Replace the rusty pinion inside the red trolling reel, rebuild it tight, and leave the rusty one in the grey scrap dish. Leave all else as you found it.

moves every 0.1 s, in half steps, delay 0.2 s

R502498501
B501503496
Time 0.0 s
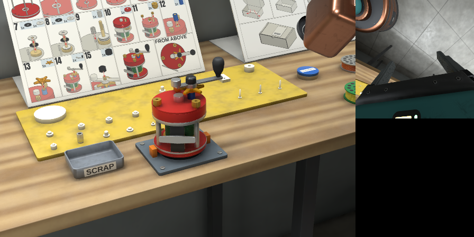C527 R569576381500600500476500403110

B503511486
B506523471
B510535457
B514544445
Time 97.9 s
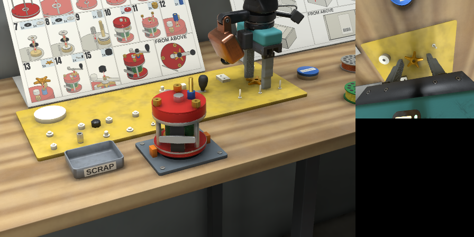C527 R539627540500600500542500409060

hold
R503476499
R501452498
R501422498
R498402495500500500464
R491382482
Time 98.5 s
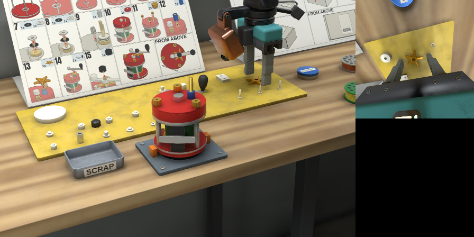C527 R539621540500600500542500409060

R483364466
R469362439
R456372415
R441396391
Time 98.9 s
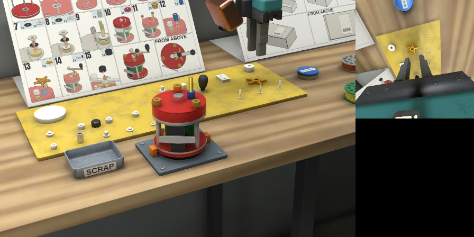C527 R537603536500600500542500409024

R431420373
R426448362
R423466354
R422482351
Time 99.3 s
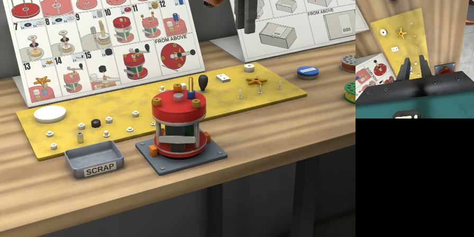C527 R526588515500600501542500409024

R420492350
R420496350
R420498350
R425500359
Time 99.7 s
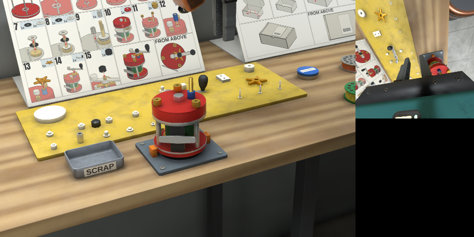C527 R515586496501600501542500409024

R432506371
R450520404
R469532439
R486530469
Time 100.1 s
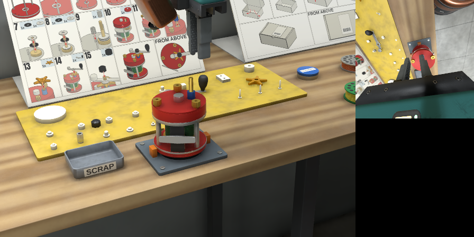C527 R504587475501600501542500409024

hold
hold
hold
hold
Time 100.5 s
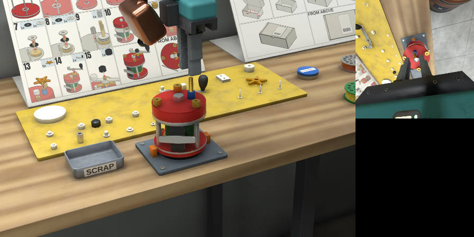C527 R502591472500600500542500409024

hold
hold
R504498502
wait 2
R504514502
R504532502
R504548502
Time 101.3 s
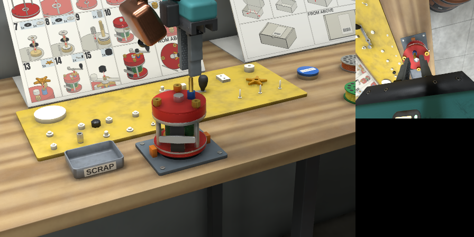C527 R502591472500600500542500409024

R504554502
R503546499
R503536499
R503522499
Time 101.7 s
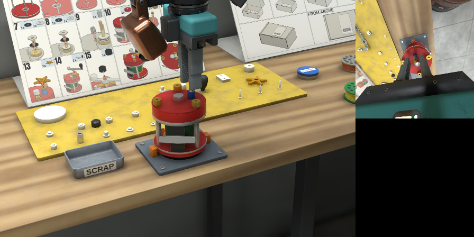C527 R502599472500600500542500409024

hold
hold
hold
R504498500500502500485
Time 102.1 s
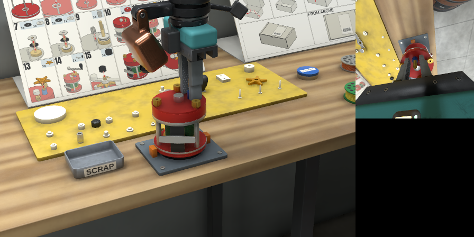C527 R502602472500600500542500409024

hold
hold
R502496501500500500500
hold
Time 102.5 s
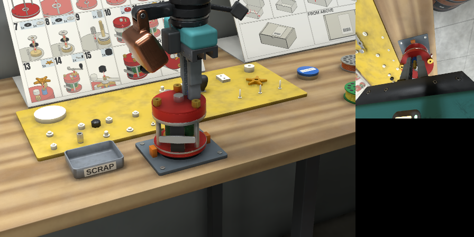C527 R502602472500600500542500409013

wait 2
R502480501
R502462501
R502442501
R502436501
R502432501
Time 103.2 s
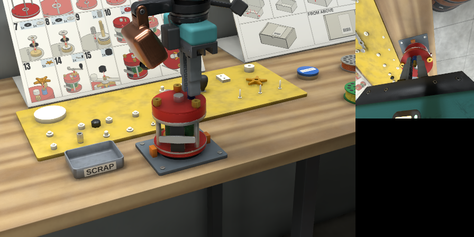C527 R502597472500600500542500409013

R500434504
R492434523
R480440548
R463456584
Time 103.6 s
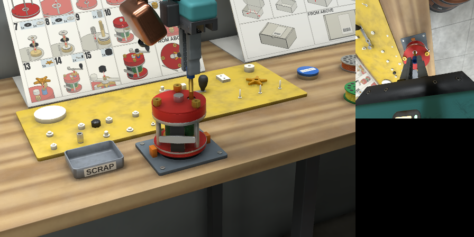C527 R502589473500600500542500409013

R448474617
R436490640
R431504651
R433526650
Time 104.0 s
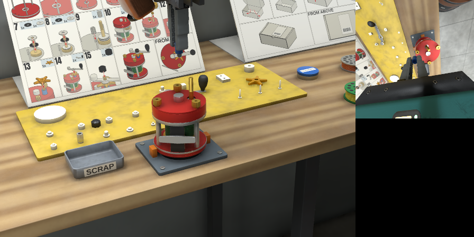C527 R493584491500600499542499409013

R438552641
R448588619
R458618595
R473634564
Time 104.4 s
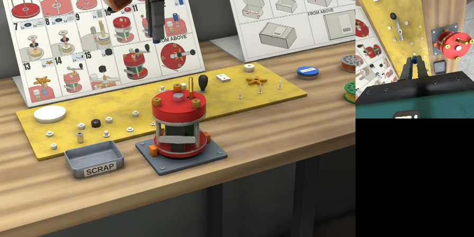C527 R483592512501600499542499409013

R484636539
R493616519
R500588509
R503554503
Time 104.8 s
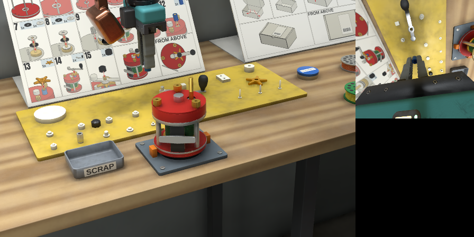C527 R480611518501600500542500409013

hold
hold
hold
hold
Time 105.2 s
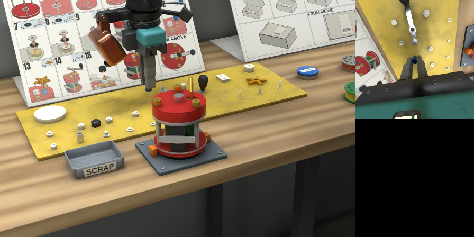C527 R480618519500600500542500409013

R502508501
R502518501
R502528501
R503530499
R503526499
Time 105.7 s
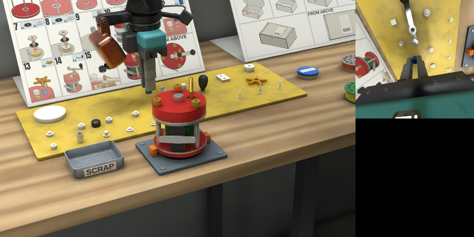C527 R480621519500600500542500409013

R503520499
R502512501
R502504501499500502514
hold
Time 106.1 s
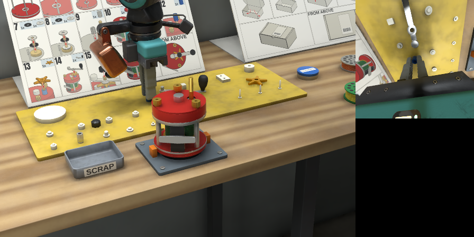C527 R480624519500600500542500409013

R503498499
R503498499
hold
hold
R503476499
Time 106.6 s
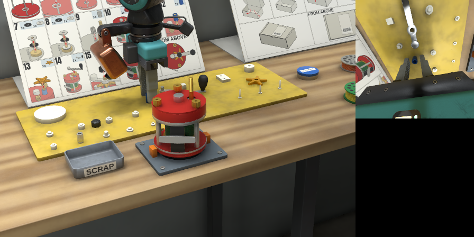C527 R480625519500600500542500409027

R503454499
R503428499
R503412499500504500496
R504410495500530500500
R506412492500560500500
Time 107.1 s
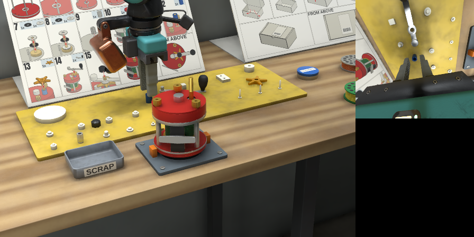C527 R480618518500600500542500409026

R509420484500596500500
R511424478500622500500
R514428470500636500500
R517432462500644500500
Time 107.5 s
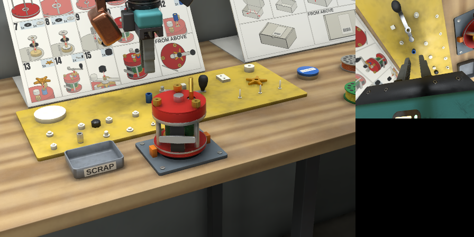C527 R481605517500600500511500401023

R521442454500646500500
R523450447500646500500
R526460439500646500500
R528470436500648500500
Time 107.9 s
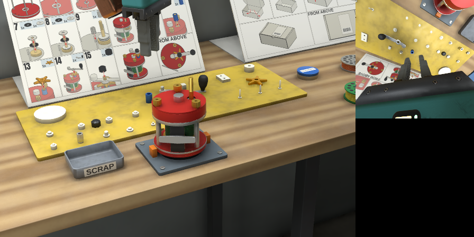C527 R483595511500600500440500420023

R530480432500648500500
R530488430500648500500
R531494429500646500500
R531496429500646500500
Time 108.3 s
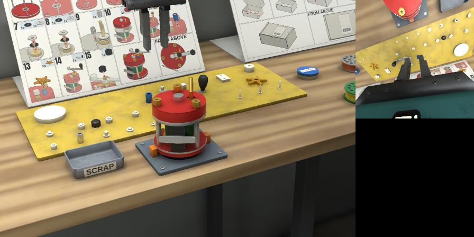C527 R488591500500600500400500496023

R531496428500646498500
R532496429499648498500
R532500429498648501500
R530504432499642501500
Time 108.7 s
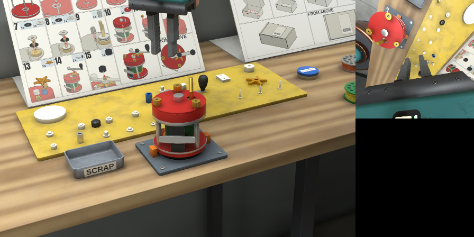C527 R492591489500600501426500567023

R525516446499616502500
R517528464498586499500
R509526482498550499500
hold
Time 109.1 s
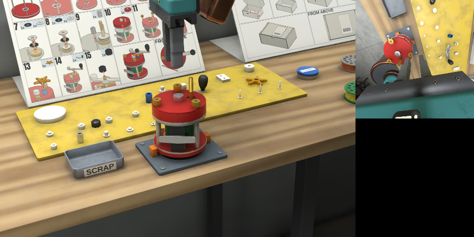C527 R496593480500600500483500599023

R504504498500510500500
hold
R502498500
hold
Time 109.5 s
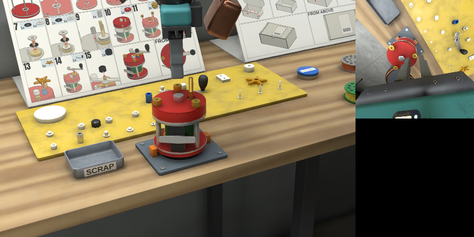C527 R496595479500600500495500600023

R502500500
R502516500
R502532498
R502540498
R502538498
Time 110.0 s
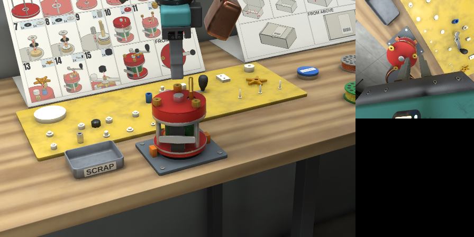C527 R496596479500600500495500600023

R504524500
hold
hold
hold
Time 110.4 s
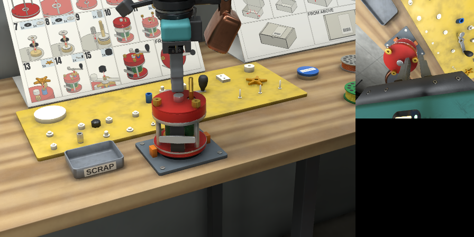C527 R496602479500600500495500600023

R502498500500500500484
hold
hold
hold
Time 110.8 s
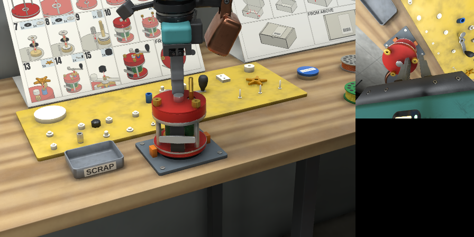C527 R496603479500600500495500600014

hold
hold
R502496500500454500500
R502496500500408500500
R502496500500368500500
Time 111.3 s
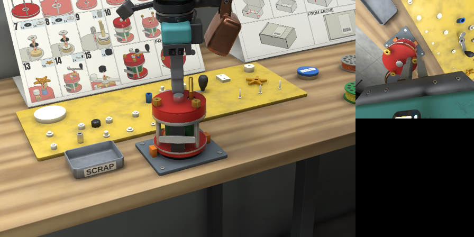C527 R496603479500600500492500600013

R502496500500352500500
R503496499500346500500
R503496499500344500500
R503496500500344500500
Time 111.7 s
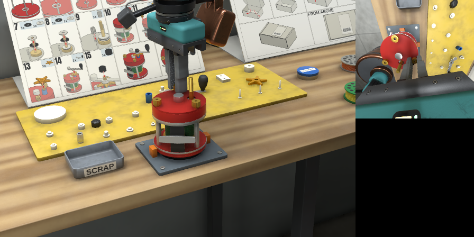C527 R496603479500600500421500561013

R502496499500344500500
R502496499500344500500
R502496500500344500500
R502496500500344500500
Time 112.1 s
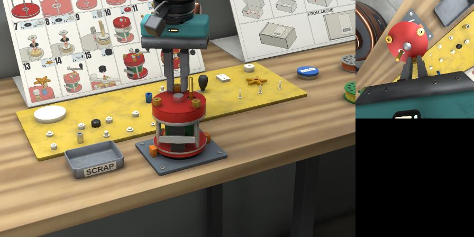C527 R496603479500600500400500493013

R502496501500344500500
R503496499500344500500
R503496500500346500500
R503496500499346498500
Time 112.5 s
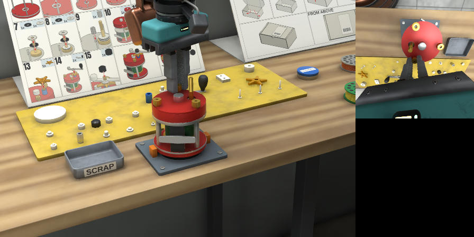C527 R496603479500600500438500422013

R502496499499346498500
R502496499500344500500
R502496500500344500500
R502496500500344500500
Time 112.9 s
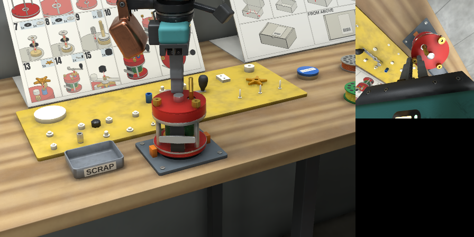C527 R496603479500600500525500403013

R502496501500344500500
R503496499500344500500
R503496500500344500500
R502496499499344498500
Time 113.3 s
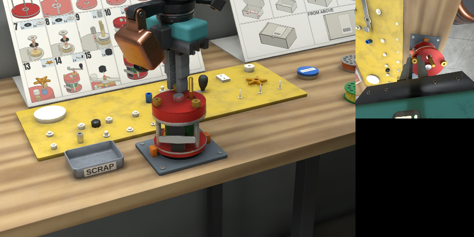C527 R496603479500600500588500453013

R502496499499344498500
R502496500500344498500
R502496500500352500500
R502496500500390500500
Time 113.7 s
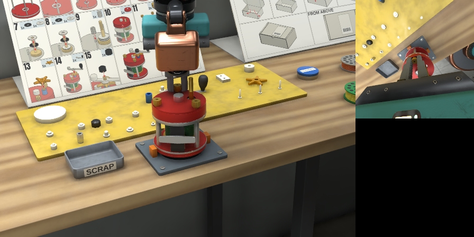C527 R496603479500600500594500534013

R502496501500442500510
R503496499500518500500
R503496500500580500500
R503498500500624500500
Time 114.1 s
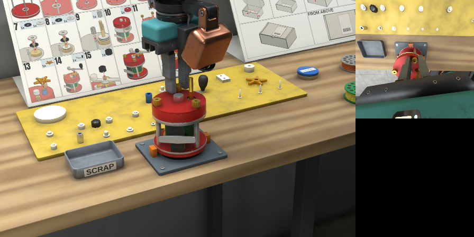C527 R496602479500600500578500562023

R503498499500644500500
R502498501500650500500
R502498500500652500500
R502498500500654500500
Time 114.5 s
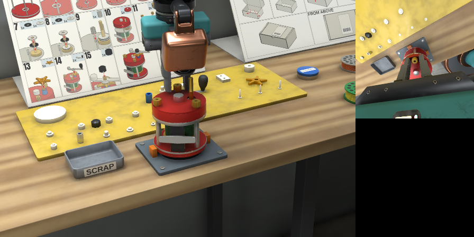C527 R496602479500600500600500498023

R502498500500654502500
R502496499501654502500
R503496500501654502500
R503496500500652500500
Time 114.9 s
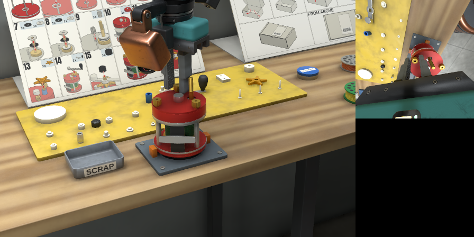C527 R496603479500600500567500426023

R503498499500652500500
R503498499500652500500
R504498501500654500500
R504498500500654502500
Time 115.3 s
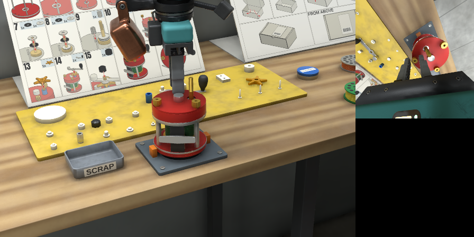C527 R496602479500600500492500400023

R502496501502654501500
R502496499503654501500
R502496499500652500500
R503498500500652500500
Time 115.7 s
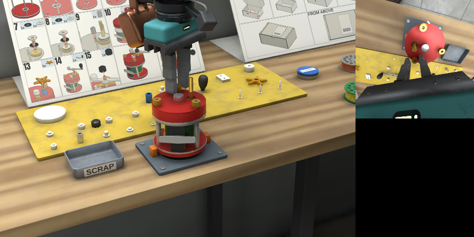C527 R496602479500600500422500438023

R503498499500652500500
R502498501500654500500
R502498500500654500500
R502498500500654500500
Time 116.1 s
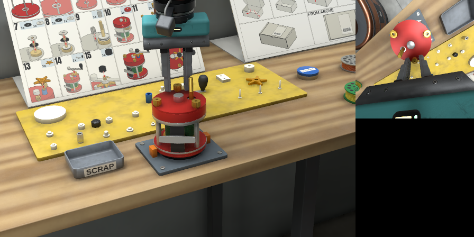C527 R496602479500600500401500514023

R504498499500654500500
R503496501500652500500
R503496500500652500500
R502496501500624500500
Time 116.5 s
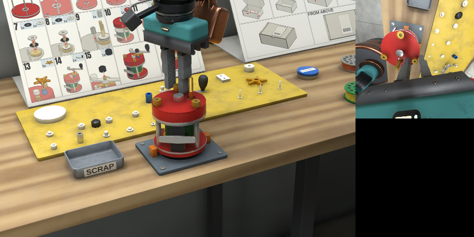C527 R496602479500600500451500587023

R503498499500582500486
R502498499500512500500
R502498500500442500500
R502498500500388500500
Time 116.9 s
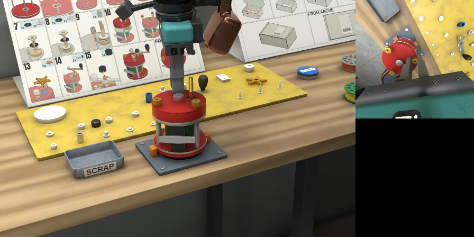C527 R496602479500600500488500599014

R502498500500360500500
R502498501500348500500
R503498499500346500500
R503498500500344500500
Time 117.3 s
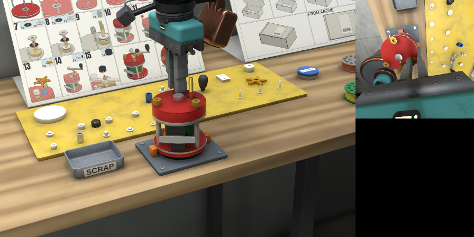C527 R496602479500600500426500567014

R503498500500344500500
R503498501500344500500
R502498500500344500500
R502498500500344500500
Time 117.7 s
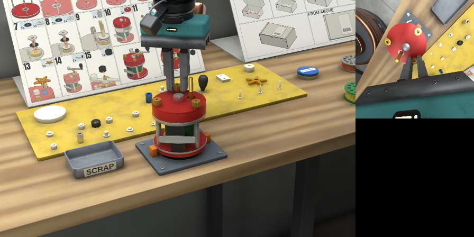C527 R496602479500600500400500501014

R502498500500344500500
R502498501500344500500
R502498501500346500500
R501498501499346501500
